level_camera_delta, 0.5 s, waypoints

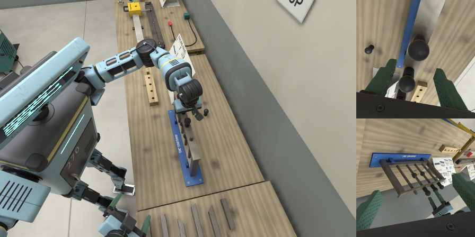R -145 707 130, 13 65 75, -76 -42 49, 110. L 40 755 550, -4 98 19, -96 2 -27, 60. Base. Camera 1088, 0 82 57, 100 0 0

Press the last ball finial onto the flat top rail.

R500500500 L485467550499466501500 B500500500
